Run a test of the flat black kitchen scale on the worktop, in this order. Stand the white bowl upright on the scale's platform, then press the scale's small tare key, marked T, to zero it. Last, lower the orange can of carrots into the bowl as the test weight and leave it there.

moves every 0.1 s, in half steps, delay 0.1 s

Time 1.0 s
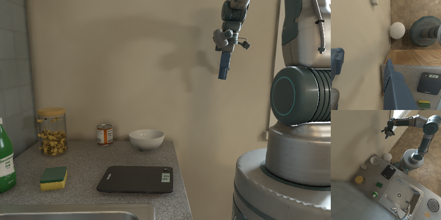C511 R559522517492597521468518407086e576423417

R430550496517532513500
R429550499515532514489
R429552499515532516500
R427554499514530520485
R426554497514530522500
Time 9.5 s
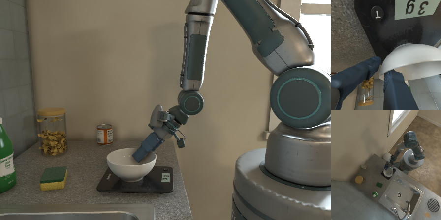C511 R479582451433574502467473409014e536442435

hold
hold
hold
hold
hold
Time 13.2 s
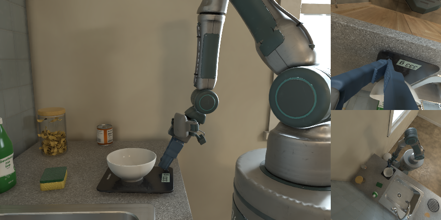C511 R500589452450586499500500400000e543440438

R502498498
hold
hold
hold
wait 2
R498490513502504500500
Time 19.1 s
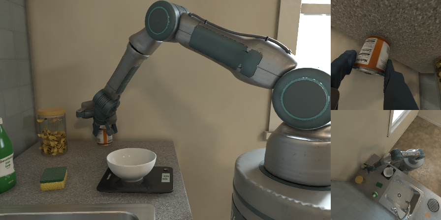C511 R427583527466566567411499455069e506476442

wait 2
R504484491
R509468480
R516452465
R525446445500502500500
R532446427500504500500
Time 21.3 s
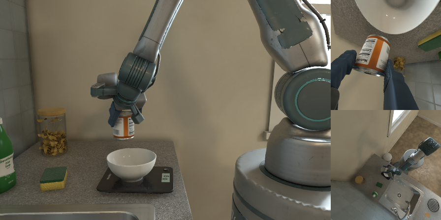C511 R462552451462566565414499450069e534430399

R539542424500490498500
R530556442500490498500
R520562462498492498500
R512558477498494498500
R508546486
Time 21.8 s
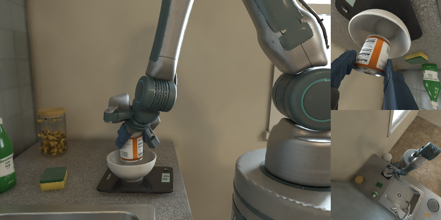C511 R469566435457566561418500443069e529432393

R508534490
R507518495500500498500
R504508497
hold
hold
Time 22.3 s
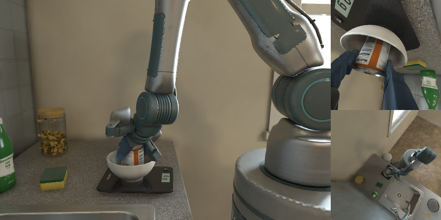C511 R470573434457567560418500442069e520437393

hold
R504496499
hold
R500500500
R498504498
R498506498
R502506498
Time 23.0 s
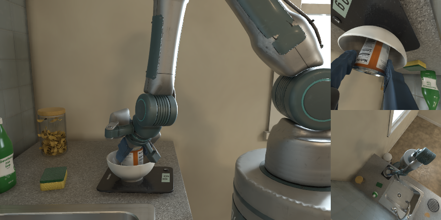C511 R469574434457567560418500442069e519438393

R504508497
R504508499
R502508500
R502496498
hold
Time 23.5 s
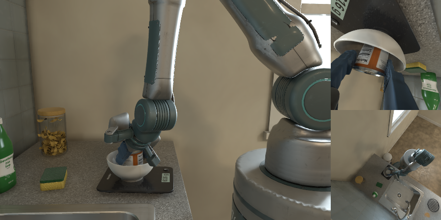C511 R469576434458567561418501442069e517440393

hold
R504496501
hold
hold
R502498500500500500510
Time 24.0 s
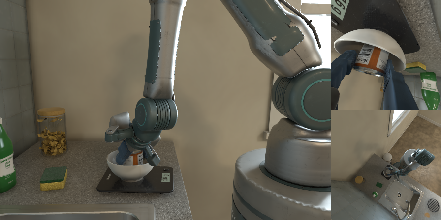C511 R469576434457567560418500442069e517440393

R502498500500500500509
hold
hold
hold
R501488496
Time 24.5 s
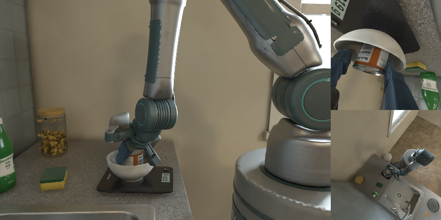C511 R469576434457567560418500442079e517440393

R501474492
R506456487
R511440484500498500511
R513430481
R513430481
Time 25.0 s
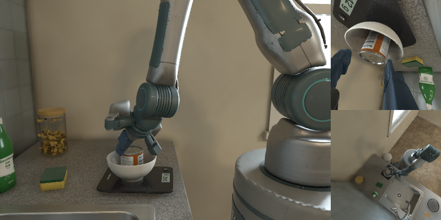C511 R470566431457567560419500441084e526434391

R511440484
R510450486
R506460491
R507468493500500502500
R505480495
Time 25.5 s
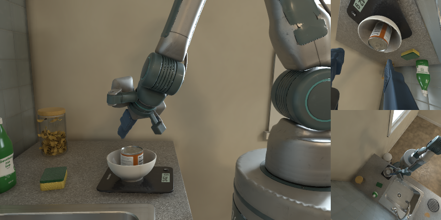C511 R472553428457567560419500441090e543425388

hold
hold
hold
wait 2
R502498502
hold
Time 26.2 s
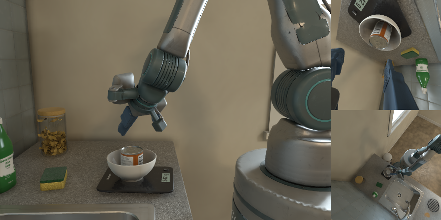C511 R473551427456567560419500441090e546424388

hold
hold
hold
hold
hold
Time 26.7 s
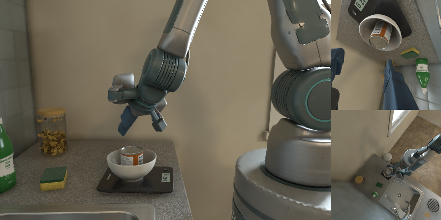C511 R473551427456567560419500441090e546424388

hold
hold
hold
hold
hold
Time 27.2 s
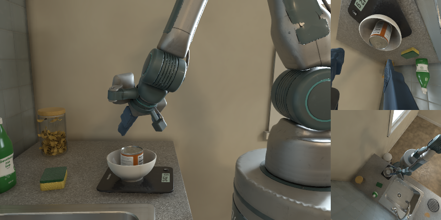C511 R473551427456567560419500441090e546424388

done
